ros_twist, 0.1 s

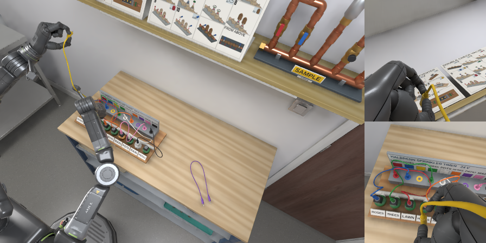R 584 115 1089, -22 47 -85, 91 -20 -35, 13, tips 17 27 106, 17 67 108, 6 44 74, -10 40 66, -21 39 60. L 646 127 1523, 89 -43 -17, -15 7 -99, 1, tips 18 -34 106, 19 -56 108, 6 -45 63, -10 -42 56, -22 -42 51. Base. Camera 205 -531 2035, 53 20 -83, 49 -87 10

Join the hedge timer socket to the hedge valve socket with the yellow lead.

right_twist: {linear: {x: 0.000, y: 0.000, z: 0.000}, angular: {x: 0.00, y: 0.00, z: 0.00}}
right_gripper: {position: 0.014}
right_thumb: {thumb_x: 0.000, thumb_y: 0.000, thumb_z: 0.000}
right_index: {index_x: 0.000, index_y: 0.000, index_z: 0.000}
right_middle: {middle_x: 0.000, middle_y: 0.000, middle_z: 0.000}
right_ring: {ring_x: 0.000, ring_y: 0.000, ring_z: 0.000}
right_little: {little_x: 0.000, little_y: 0.000, little_z: 0.000}
left_twist: {linear: {x: 0.000, y: 0.000, z: 0.000}, angular: {x: 0.00, y: 0.00, z: 0.00}}
left_gripper: {position: 0.000}
left_thumb: {thumb_x: 0.000, thumb_y: 0.000, thumb_z: 0.000}
left_index: {index_x: 0.000, index_y: 0.000, index_z: 0.000}
left_middle: {middle_x: 0.000, middle_y: 0.000, middle_z: 0.000}
left_ring: {ring_x: 0.000, ring_y: 0.000, ring_z: 0.000}
left_little: {little_x: 0.000, little_y: 0.000, little_z: 0.000}
cmd_vel: {linear: {x: 0.000, y: 0.000}, angular: {z: 0.00}}
